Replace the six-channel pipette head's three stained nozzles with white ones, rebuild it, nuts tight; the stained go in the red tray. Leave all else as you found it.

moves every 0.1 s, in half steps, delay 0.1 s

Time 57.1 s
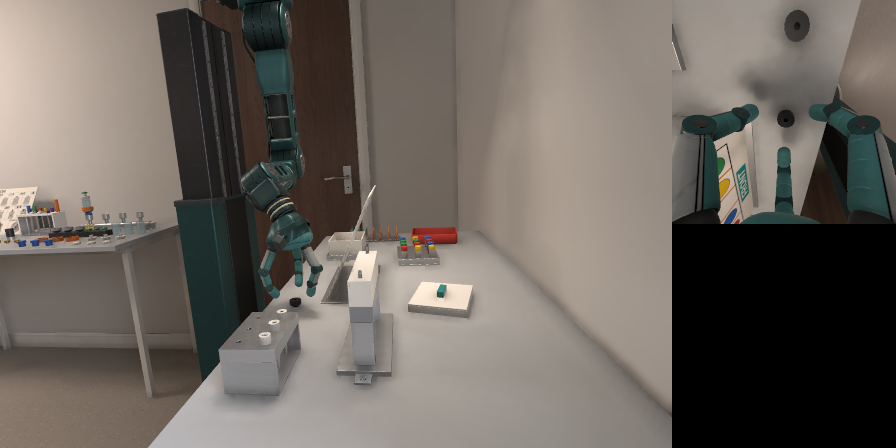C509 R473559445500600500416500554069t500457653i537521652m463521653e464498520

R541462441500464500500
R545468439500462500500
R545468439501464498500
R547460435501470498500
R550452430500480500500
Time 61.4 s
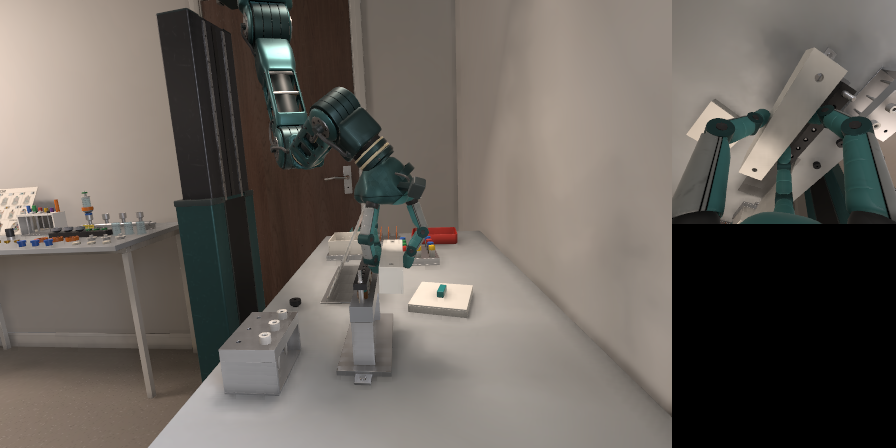C509 R520541400500600501401500517047t500473655i530517652m470517653e479488464

R559576492
R548580494
R535580495
R517558497
R506534499
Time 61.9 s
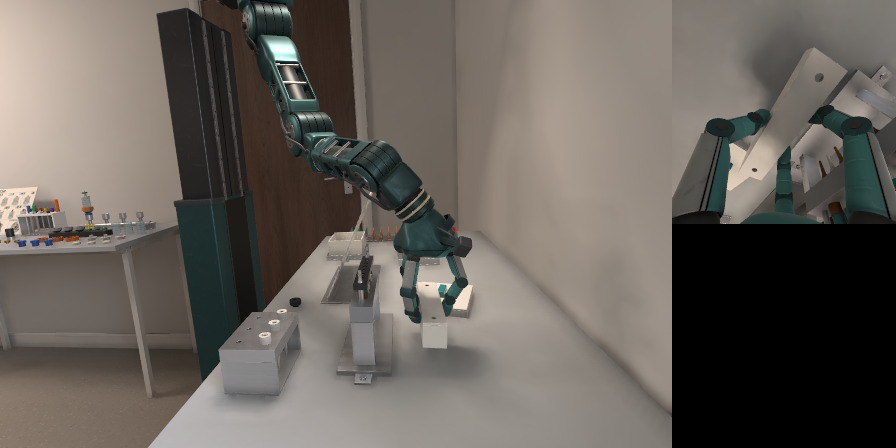C509 R533562399500600501401499517047t500473655i530517652m470517653e487480456

R500522500
R497518501
R498510499
hold
R502500501
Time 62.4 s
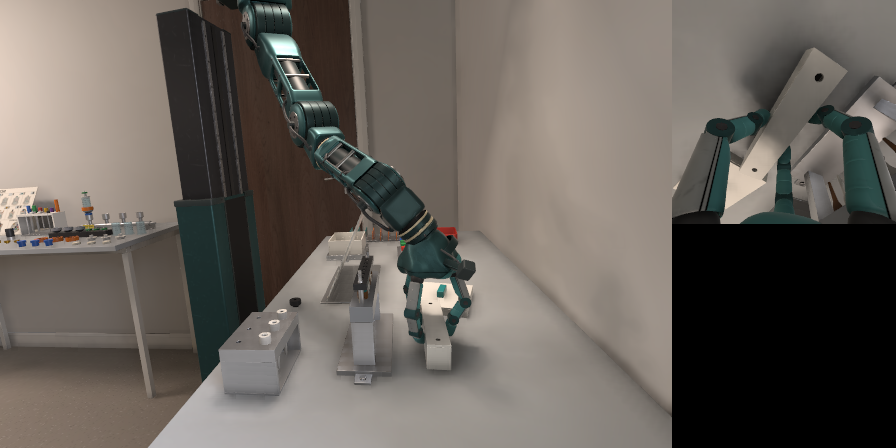C509 R533567398500600500401500517047t500473655i530517652m470517653e489478453

hold
hold
R500500500t500517493i494497498m506496498
R500502500t500506498i498499499m502499499
Rt500499500i501500500m499500500
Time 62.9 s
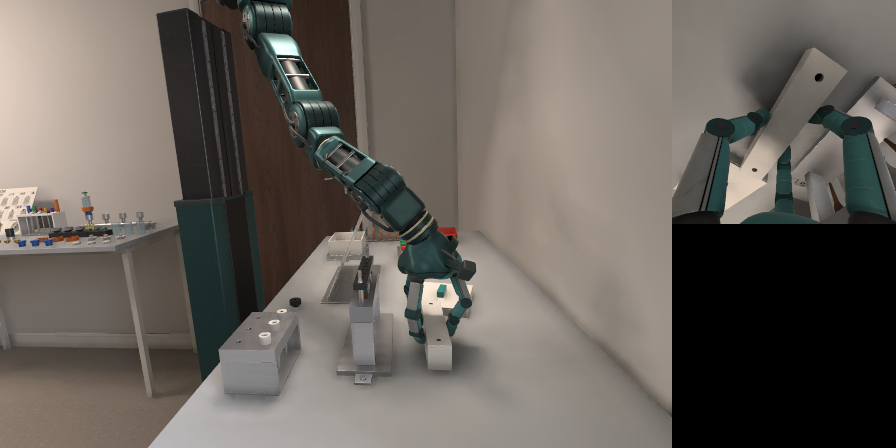C509 R533567399500600500401500517048t500472655i530517652m470517652e489478453

Rt500499500i501501500m499501500
Rt500499499i502501500m498501500
Rt500499499i503502500m497502500
Rt500495499i506503500m494503500
R500494500t500489498i508504500m493504500
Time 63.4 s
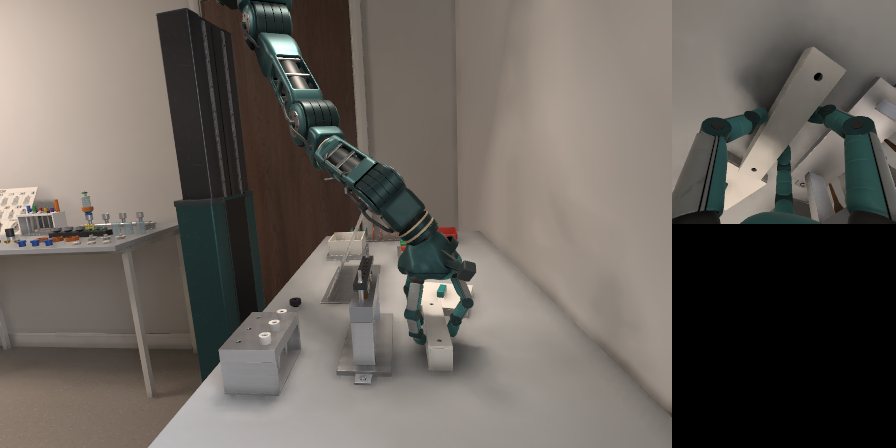C509 R533567399500600500401500517054t500469654i532519652m468519652e489478453

R500468500t500492498i505503500m496503500
R500440500t500498499i501500500m499500500
R487422501i498499500m502499500
R469412506i496498500m504498500
R447412510t500501500i496498500m504498500
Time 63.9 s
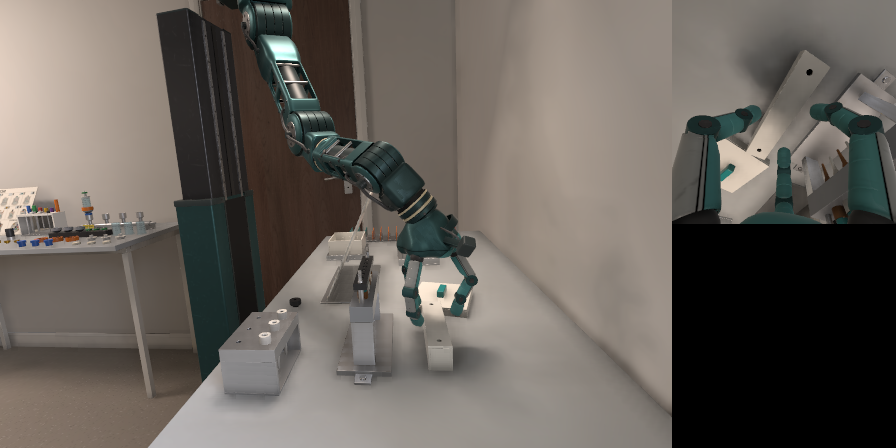C509 R531554399500600500401500517065t500462653i537521652m464521652e483485461

R430418510i496498500m503498500
R423424510
R422424512
R430450510
R439492507
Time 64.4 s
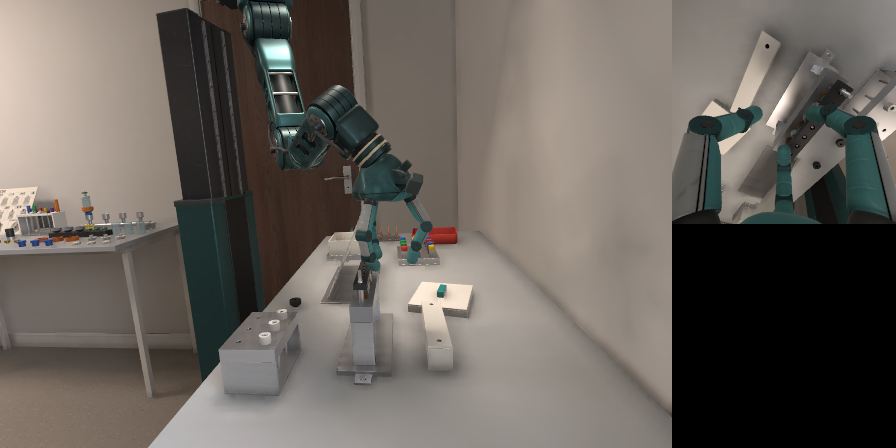C509 R511532402501600499401501517059t500462653i532519652m467519652e474490466

R461530504
R484550501
R500544500
hold
hold
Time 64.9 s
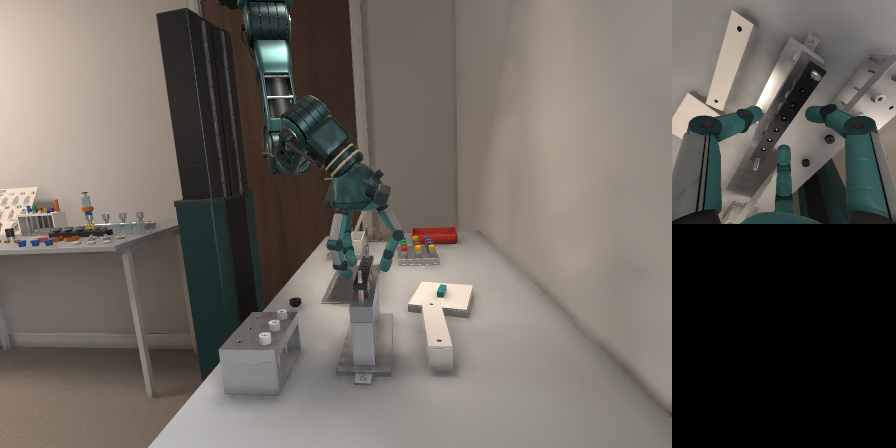C509 R506540402500600500401500517058t500462653i532519652m467519652e472492469

R500500500
Rt500503500
Rt500509502i493496501m508496501
Rt500509502
Rt500510501i492495500m508495500
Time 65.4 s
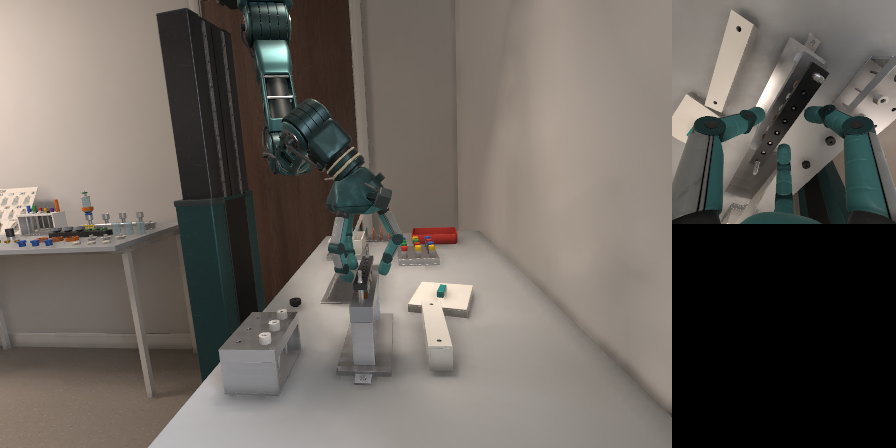C509 R506540402500600500401500517047t500469654i528516653m472516653e472492469

Rt500513498i494496499m506497499
Rt500512498
hold
Rt500508499i498499500m502499500
Rt500511497i497498500m503498499
Rt500514495i496497500m505497499
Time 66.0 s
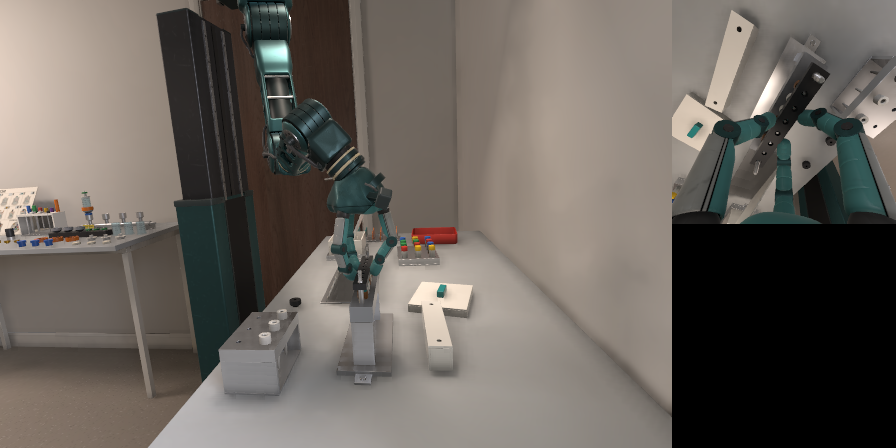C509 R506540402500600500401500517031t500482654i523513654m477513653e472491469

Rt500516493i494497499m506496498
Rt500518490i493496497m507496497
Ri493496496m508495497
hold
R499494502
R499486502
R498470499
R498452499
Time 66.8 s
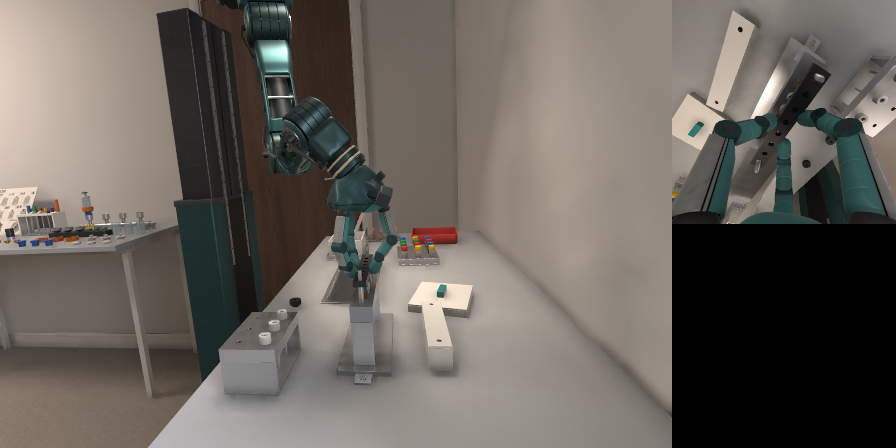C509 R506538402500600500401500517030t500482653i523513652m477513653e472491468

R488454511
R469474527t500503499i499499500m501499499
R451504544t500504499i498499500m502499499
R438532552t500507498i497498501m503498499
R431550557t500510496i495497500m504498498
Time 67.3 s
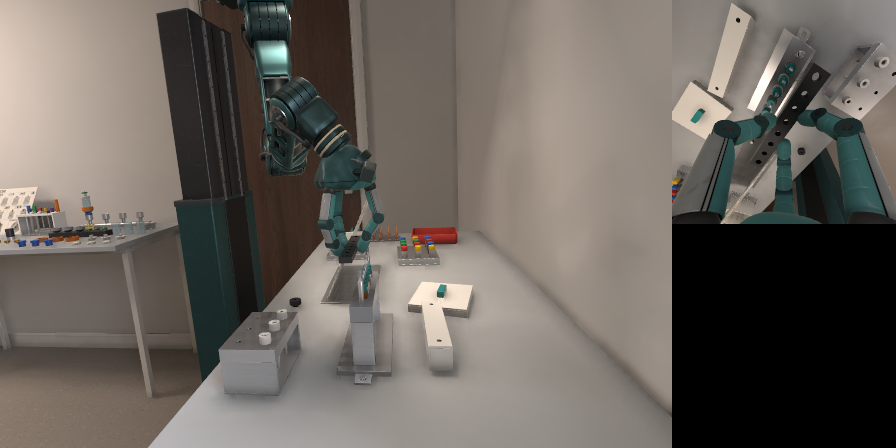C509 R498533409500600500401500517032t500481654i523513653m477513653e467495476

R431554557t500513495i494497499m505497498
R434554557t500515493i494496497m506496498
R434554557
R431554557
R431554557t500503499i499499499m501499500
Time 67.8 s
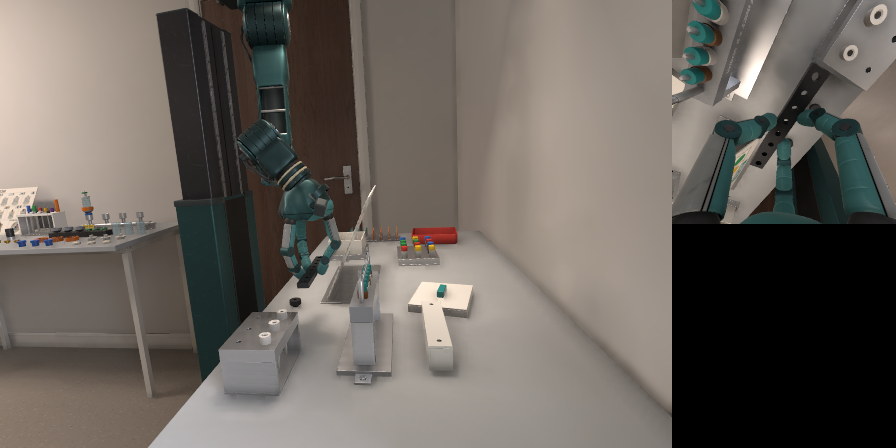C509 R480547424501600500401501517031t500482653i523513653m477513653e462499494

R440560551t500505498i498499498m502499500
R453570540t500508496m503498499
R471562524t500511495i497498497m505497499
R489542509t500514493i496497497m506497498
R497526501t500516492i494497498m507496497
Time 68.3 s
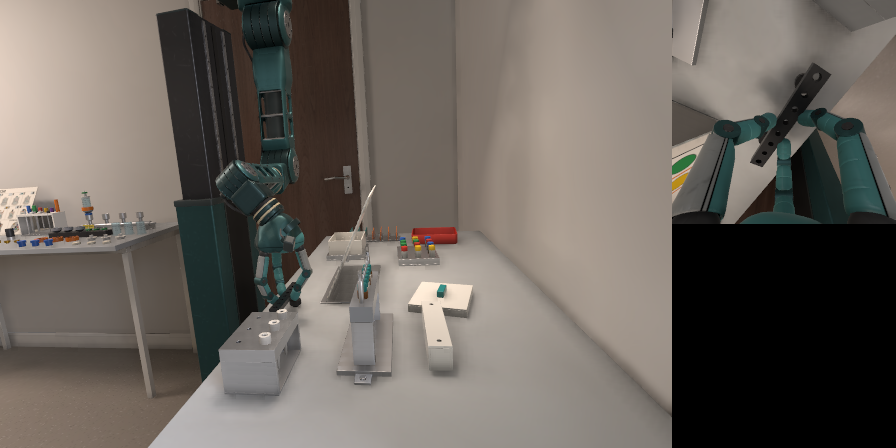C509 R467563435501600500401501517031t500481653i523513652m477513653e462500502

R500520500
R500512500
Rt500503499i498499501m501499499
R501500498t500505499
Rt500507499i496498502m503499500
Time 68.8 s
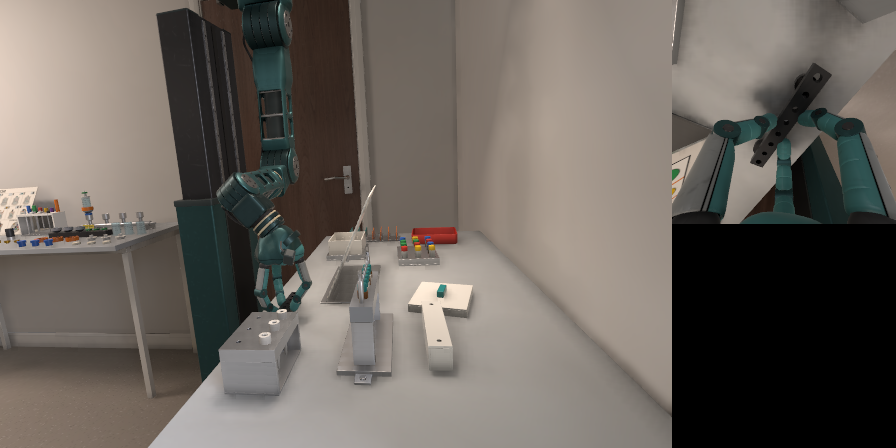C509 R467567434500600500401500517032t500481653i523513653m477513653e462500502

R500500500t500508498i499499501m501500500
Rt500493497i508505500m493504499
Rt500493497i506503498m494503498
Rt500493497i506503498
Rt500489500i505503499m495503500
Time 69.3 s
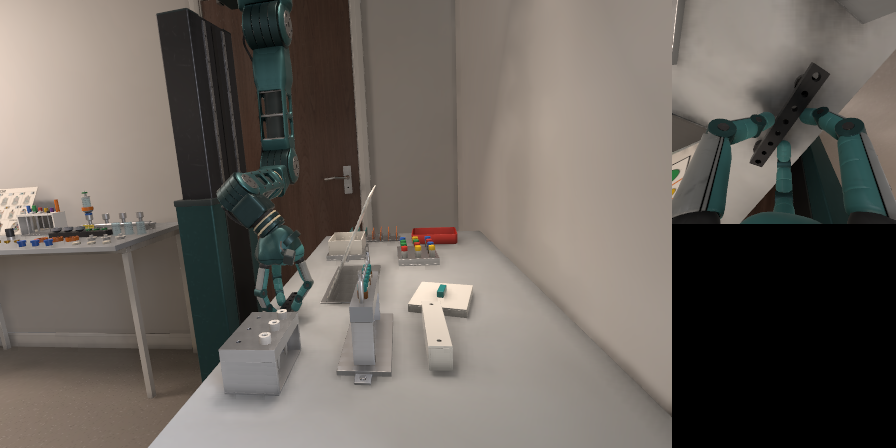C509 R467567434500600500401500517043t500475651i528516653m472516652e462500502

Rt500489501i502501500m498501501
Rt500493501
hold
hold
hold
R500476500t500502500i497498500m503499500
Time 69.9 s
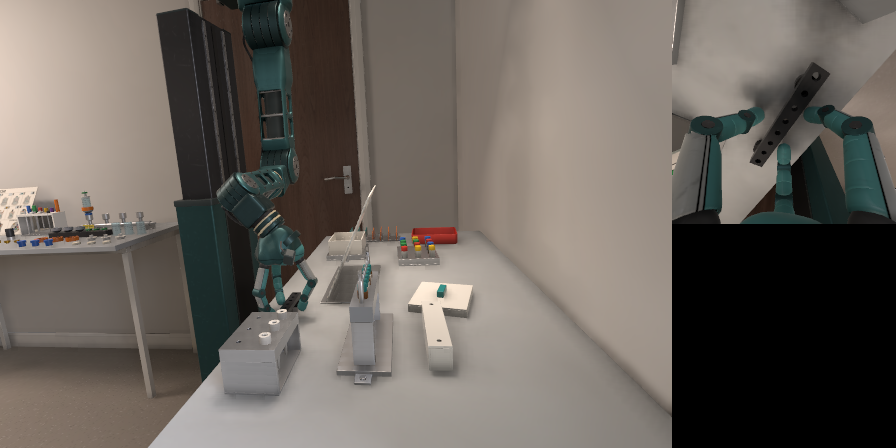C509 R467567434500600500401500517054t500465652i530518653m469518652e462500502

R502448497i496498499m504498499
R514432487t500509498i487493496m512493496
R530430474t500501500i498499500m501499500
R546436459500502500500t500508498i490494497m510494497
R557444449t500497501i505503502m495503502
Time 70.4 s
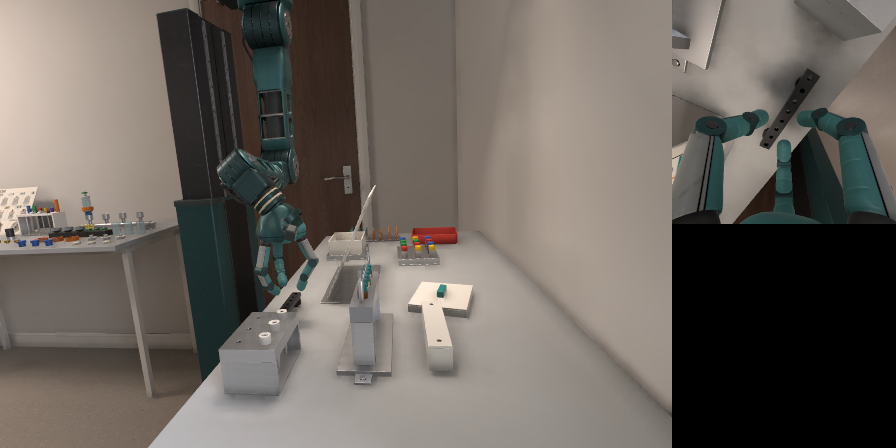C509 R471552431500600500401500517039t500470651i523513651m476514651e462499498

R560448444500504500500
R562450445
R561450447
R561448447
R562448448501498498500
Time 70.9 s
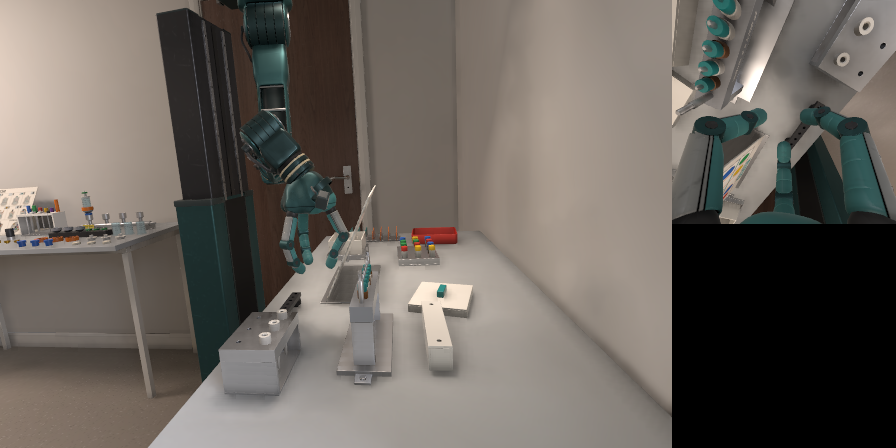C509 R488538416499600500402499519046t500468652i527516652m472516652e465497482

R565450448
R565450448500496500500
R560454452
R538470470498498499500
hold
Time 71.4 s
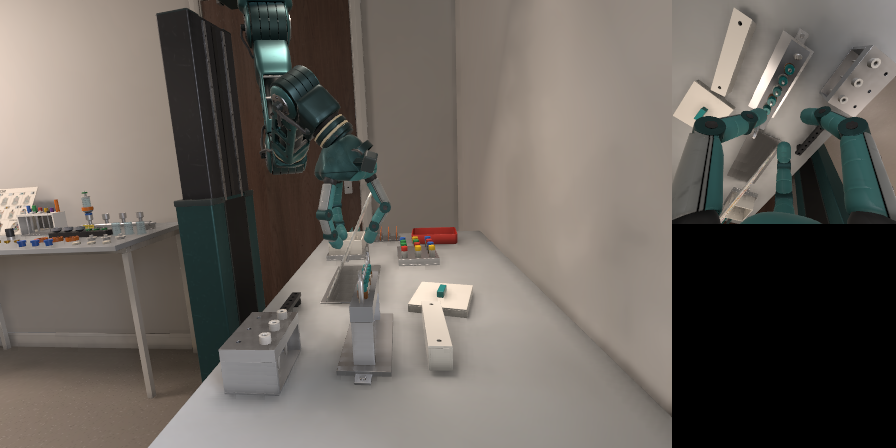C509 R504526403499600500401499517047t500468652i527516652m472516652e472490466

hold
hold
hold
hold
Rt500499500i494497501m506497501
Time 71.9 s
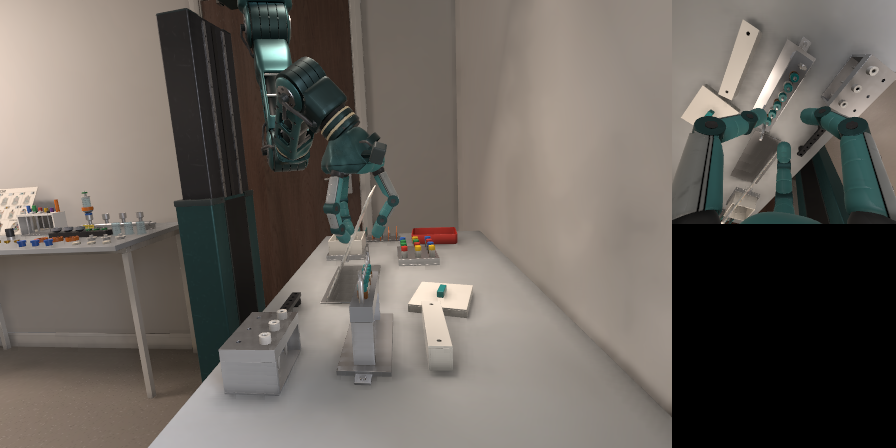C509 R505525403500600500401500517047t500468652i527516652m472516652e472490466

hold
R500500500i494497501m506497501
Ri494497501m506497501
Ri494496500m506497501
Ri493496499m507496500
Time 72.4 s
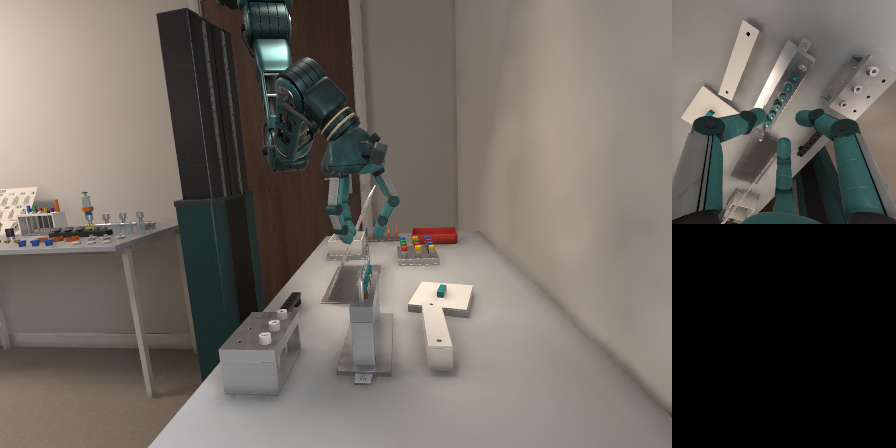C509 R505525403500600500401500517036t500467652i520512654m479512654e472490466

Ri492495498m508495498
Rm507496498
hold
hold
hold
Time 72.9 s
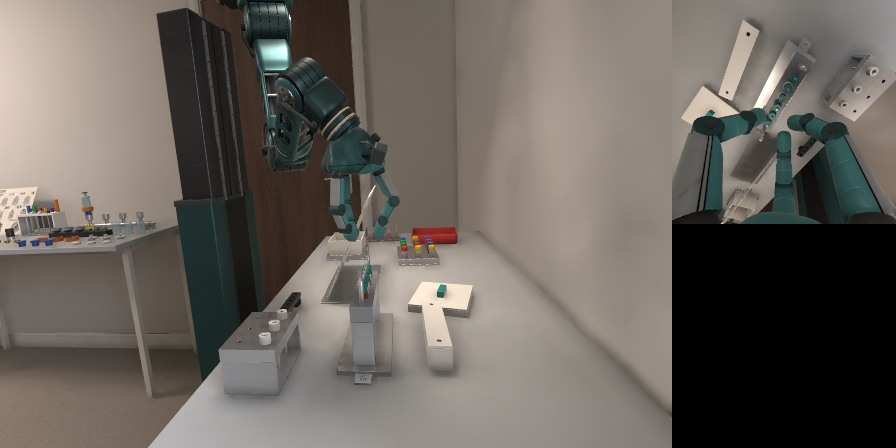C509 R505525402500600500401500517022t500467652i511506652m489506652e472490466

R502510533
R504522561
R506540562
R504554544
R502562521
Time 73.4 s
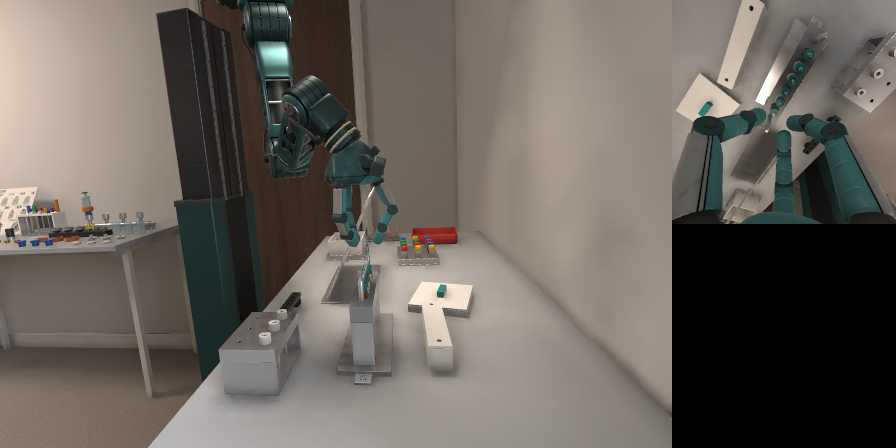C509 R506533414500600500401500517022t500467652i511506652m489506652e470495477

R502562504
R504544498
R507522497
hold
hold
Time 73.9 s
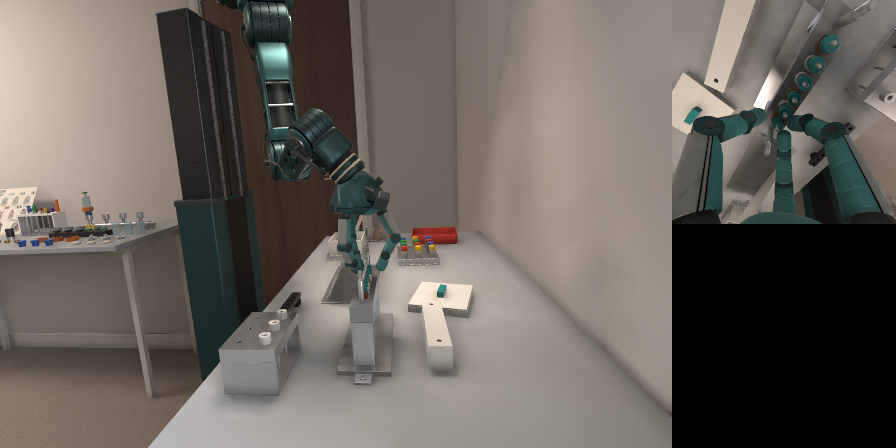C509 R507543414500600500401500517022t500467652i511506652m489506652e470496480

hold
hold
Rt500502500i498499500m502499500
R500502500500498500500t500504500i496498500m504498500
R500500500
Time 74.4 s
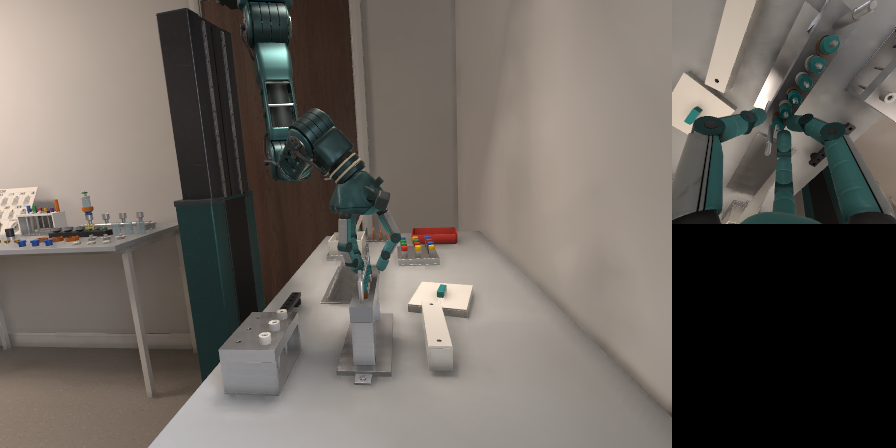C509 R507543414500600500401500516019t500469652i510505652m490506652e470496480

Rt500504500i496498500m504498500
Rt500504500i496498500m504498500
R500500500t500504501i496498500m504498500
Rt500504501
R500500500500502500500t500505500
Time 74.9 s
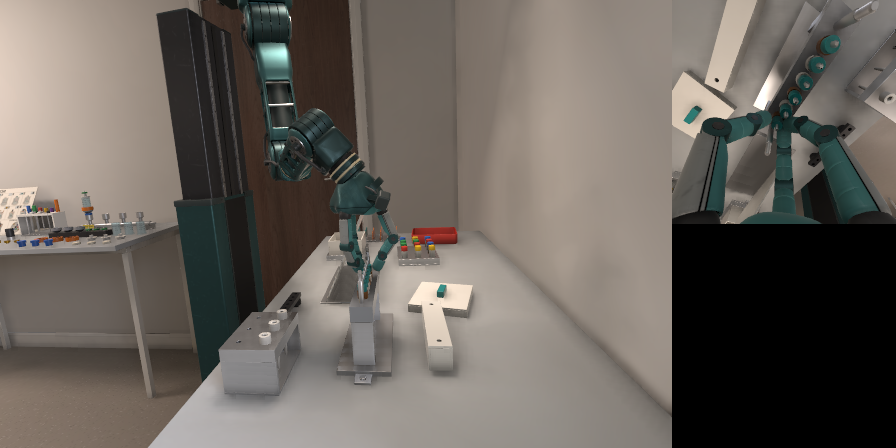C509 R507543414500600500401500516010t500475653i507504654m493504654e470496479

Rt500506500
Rt500502499i496498498m504498498
Rt500506497i490494494m510494494
Rt500511495i484491490m516491490
Rt500514494i481489487m519489487
